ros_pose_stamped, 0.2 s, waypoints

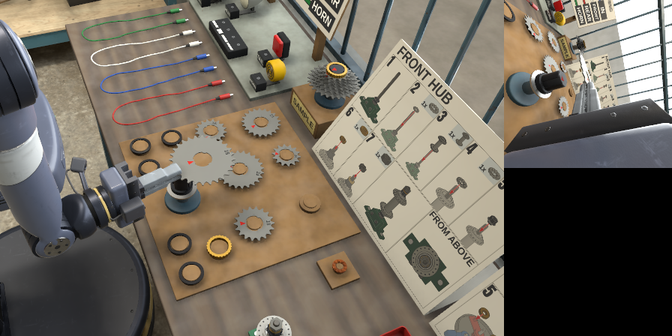R 348 -220 131, 98 20 0, 0 1 100, 2. Base. Camera 213 -766 828, 30 56 -77, 92 -40 7
pose: {position: {x: 0.3481, y: -0.2198, z: 0.1305}, orientation: {x: 0.448, y: 0.549, z: 0.544, w: 0.449}}
gripper: {position: 0.0016}
base: {forward: 0.0000, left: 0.0000, turn_left: 0.000}

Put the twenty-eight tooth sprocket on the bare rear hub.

pose: {position: {x: 0.3177, y: -0.2056, z: 0.1163}, orientation: {x: 0.442, y: 0.561, z: 0.546, w: 0.438}}
gripper: {position: 0.0000}
base: {forward: -0.0001, left: 0.0000, turn_left: 0.000}
